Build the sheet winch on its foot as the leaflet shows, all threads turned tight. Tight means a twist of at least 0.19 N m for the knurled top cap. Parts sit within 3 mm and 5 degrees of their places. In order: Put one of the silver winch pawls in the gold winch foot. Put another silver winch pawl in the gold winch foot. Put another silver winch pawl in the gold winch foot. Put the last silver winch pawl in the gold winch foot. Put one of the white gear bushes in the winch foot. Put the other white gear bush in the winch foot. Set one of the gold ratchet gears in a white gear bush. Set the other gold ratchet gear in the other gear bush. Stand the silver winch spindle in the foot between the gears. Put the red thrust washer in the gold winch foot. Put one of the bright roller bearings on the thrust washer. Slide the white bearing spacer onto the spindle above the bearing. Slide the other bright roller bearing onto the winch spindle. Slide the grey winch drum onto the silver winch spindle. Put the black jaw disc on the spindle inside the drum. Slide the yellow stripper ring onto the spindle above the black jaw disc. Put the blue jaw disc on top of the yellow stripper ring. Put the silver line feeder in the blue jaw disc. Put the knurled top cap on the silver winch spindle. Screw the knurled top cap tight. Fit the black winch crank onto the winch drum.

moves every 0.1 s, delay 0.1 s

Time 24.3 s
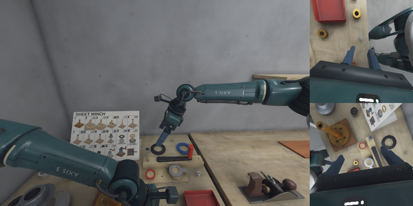C520 R506574346458591506515500599110e595516307 L505612285536592488471499404038e418524284 E482519

L512503496501518500500
L511505496500518501500
L511507497500518501500
L511508497501519500500
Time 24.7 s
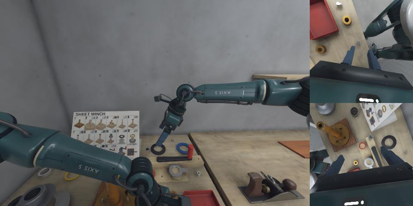C520 R506574346458591506515500599110e595516307 L510614283530593478443499418038e425533288 E482519

L509508497501517500500
L505506498500510500500
L502502500500504500500
L500500500
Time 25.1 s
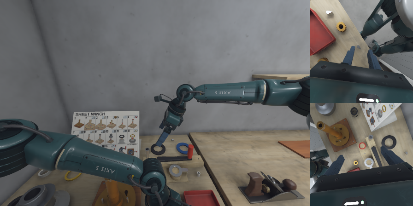C520 R506574346458591506515500599110e595516307 L513616282526593474430500429038e429536290 E482519

hold
L500501500500501500500
L502506499500507501500
L504511498501514501500
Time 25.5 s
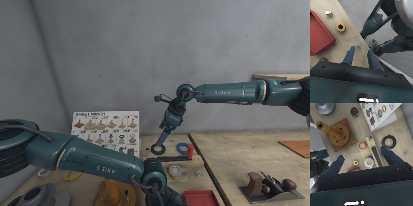C520 R506574346458591506515500599110e595516307 L513617282524593473427500432038e431538290 E482519

L505514498501518500500
L504515499500519500500
L502516499500518500500
L500515499501516500500e514509502
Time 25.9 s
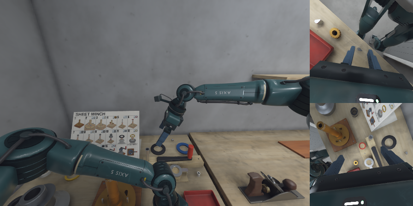C520 R506574346458591506515500599110e595516307 L515623282517594469412500452038e435543292 E482519

L500513499501512500500
L500509500501507500500
L499505500
L500502500
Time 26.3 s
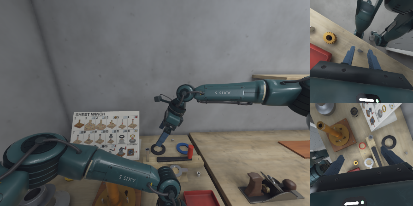C520 R506574346458591506515500599110e595517307 L515628281512594468406500466038e440547292 E482519

L500500500500500500500
hold
L500501500
L500507501500499500500
L501513501
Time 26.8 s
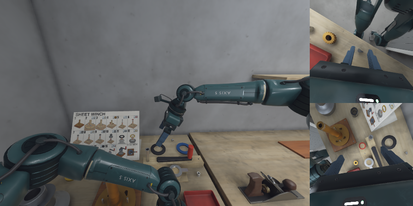C520 R506574346458591506515500599110e595517307 L515628281512594468406500466038e440547292 E482519

L501514500500499500500
L500512500
hold
L500502500
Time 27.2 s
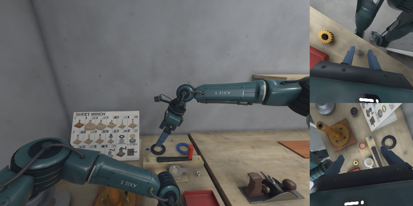C520 R506574346458591506515500599110e595517307 L515634281512594468406500465038e441550292 E482519

L500500500500500500462
hold
L500500500
hold
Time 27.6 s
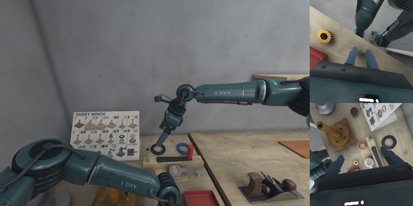C520 R506574346458591506515500599110e595517307 L515634281512594468406500465020e441550292 E482519

hold
hold
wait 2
L498491500500499500500
L493481498500498500500
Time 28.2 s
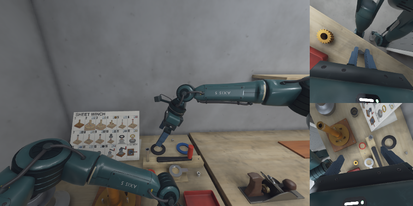C520 R506574346458591506515500599110e595517307 L515633281512594468407500464019e440550292 E482519

L478479495500495500500
L462483492500491500500
L453488490500489500500e451479488
L450491489500489501500
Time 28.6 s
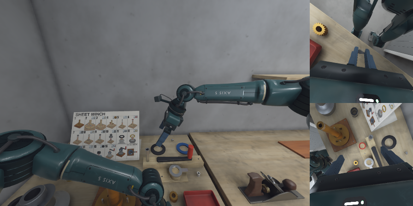C520 R506574346458591506515500599110e595517307 L503626279516594470411501455019e429544291 E482519

L450492489499488501500
L449492491499487500500
L449492496500487500500
L448491502500487500500e452488462
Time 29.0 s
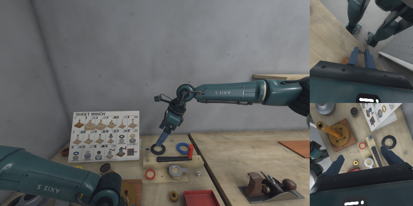C520 R506574346458591506515500599110e595517307 L481622275521594473421500439019e407536281 E482519

L451490511499487501500
L454490521499486501500
L459490531500486500500
L465490538500487500500
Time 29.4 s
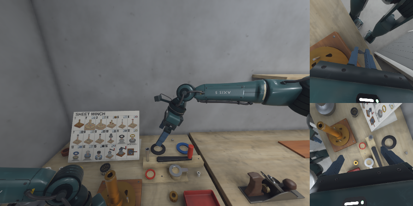C520 R506573346458591506515500599110e595516307 L460617281526594478435500424019e387533264 E482519

L472490544500487501500e494499492
L477491548500486501500e501498501
L481492550500487500500e506500508
L484493551500487500500e509502512
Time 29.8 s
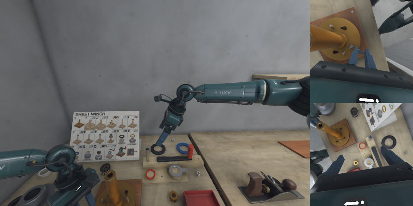C520 R506574347458591506515500599110e595516307 L448614300530594483452499412019e383533259 E482519

L492497550501488500500e514503518
L502501547501488500500
L519510527500489500500
L531519505500490500500
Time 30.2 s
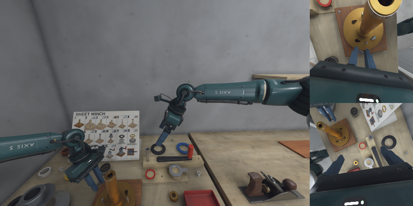C520 R506573346458591506515500599110e595516307 L446613321533594489469499405019e389534267 E482519

L525522497501493501500
L512518497
L504511499500499499500
hold
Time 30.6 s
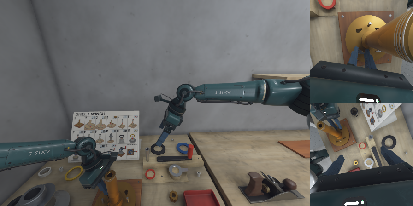C520 R506573346458591506515500599110e595516307 L455621320533594491476499403019e393538272 E482519

hold
hold
L498504500501499501500
L497507501502499501500
L496510501
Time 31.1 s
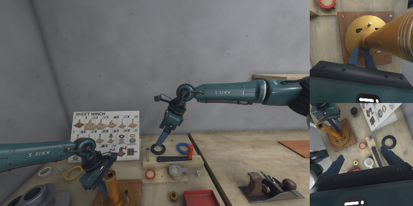C520 R506573347458591506515500599110e595516307 L455621320534594492477500403019e393538272 E482519

L496512501
L496514501501500502500
L496516501
L496517501
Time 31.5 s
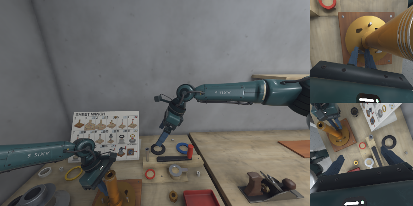C520 R505573347458591506515500599110e594517307 L454621321535593492477500403019e392539272 E482519

hold
hold
L496516501
L496515501
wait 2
L495519501503500503500
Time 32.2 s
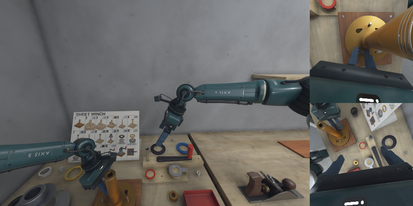C520 R505573347458591506515500599110e594517307 L454621321535593492478500403019e392539272 E482519

L493522502503499504500
L493524502
L493527502
L493529502
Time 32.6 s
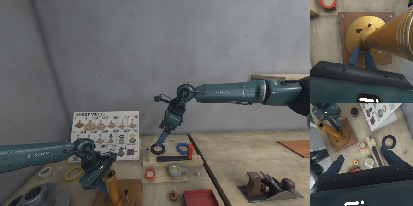C520 R505573347458591506515500599110e594517308 L454621321535593493478500402019e392539273 E482519

L493531502503500505500
hold
hold
L493523502
